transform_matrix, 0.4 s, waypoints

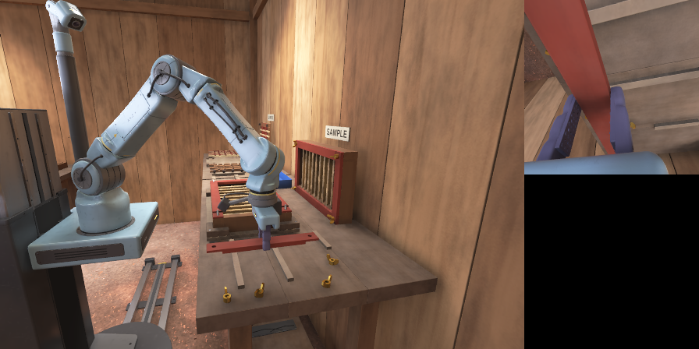R 522 -320 101, 0 0 -100, 0 100 0, 33. Base. Camera 403 -864 391, 21 95 -23, 98 -21 0
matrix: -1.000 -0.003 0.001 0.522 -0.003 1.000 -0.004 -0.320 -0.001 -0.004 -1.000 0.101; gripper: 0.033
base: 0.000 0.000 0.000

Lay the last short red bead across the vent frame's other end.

matrix: -1.000 -0.003 -0.002 0.528 -0.003 1.000 -0.002 -0.242 0.002 -0.002 -1.000 0.124; gripper: 0.001
base: 0.000 0.001 0.000
